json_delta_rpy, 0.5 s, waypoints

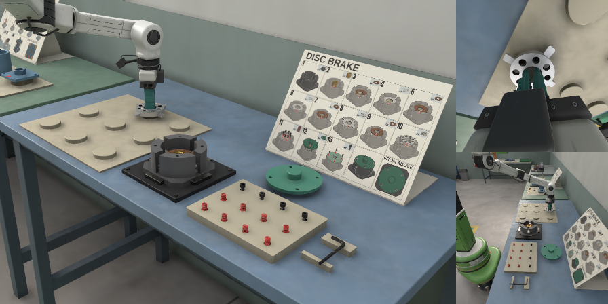R 839 197 35, -1 0 -100, -70 -71 0, 11. Base. Camera -156 -1061 641, 66 61 -43, 69 -73 3

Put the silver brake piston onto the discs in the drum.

{"arm": {"position": {"x": -6.4, "y": -12.0, "z": 39.2}, "rotation": {"roll": 0.0, "pitch": -0.1, "yaw": 0.0}, "grip": 0.16}}
